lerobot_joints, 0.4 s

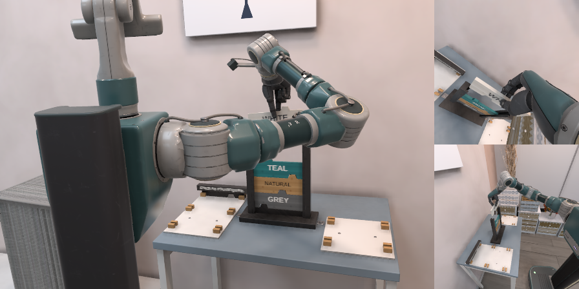R joints 90 55 -59 101 63 -100 42, 575 -268 1162, -1 -10 -99, 99 -14 1, 3, tips 15 36 124, 24 54 125, 6 53 126, -10 42 56, -22 41 51. Torso joints 683. Base. Camera -635 -345 1371, 95 21 -24, 20 -98 -6
{"j1.pos": 90.1, "j2.pos": 55.1, "j3.pos": -58.8, "j4.pos": 101.1, "j5.pos": 62.7, "j6.pos": -99.6, "j7.pos": 41.8, "grip.pos": 3, "thumb_x.pos": 15.0, "thumb_y.pos": 35.8, "thumb_z.pos": 124.0, "index_x.pos": 23.9, "index_y.pos": 53.5, "index_z.pos": 125.2, "middle_x.pos": 6.2, "middle_y.pos": 53.4, "middle_z.pos": 125.6, "ring_x.pos": -10.4, "ring_y.pos": 42.2, "ring_z.pos": 55.8, "little_x.pos": -21.9, "little_y.pos": 41.3, "little_z.pos": 50.9, "t1.pos": 683.0, "forward.pos": 0.0, "left.pos": 0.0, "turn_left.pos": 0.0}

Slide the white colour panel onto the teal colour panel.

{"j1.pos": 89.0, "j2.pos": 55.8, "j3.pos": -59.0, "j4.pos": 101.8, "j5.pos": 62.1, "j6.pos": -98.4, "j7.pos": 42.0, "grip.pos": 1, "thumb_x.pos": 17.0, "thumb_y.pos": 55.1, "thumb_z.pos": 116.3, "index_x.pos": 21.6, "index_y.pos": 43.9, "index_z.pos": 121.4, "middle_x.pos": 5.4, "middle_y.pos": 42.9, "middle_z.pos": 120.3, "ring_x.pos": -10.7, "ring_y.pos": 42.5, "ring_z.pos": 55.6, "little_x.pos": -21.4, "little_y.pos": 41.3, "little_z.pos": 50.9, "t1.pos": 683.1, "forward.pos": 0.0, "left.pos": -0.1, "turn_left.pos": 0.0}
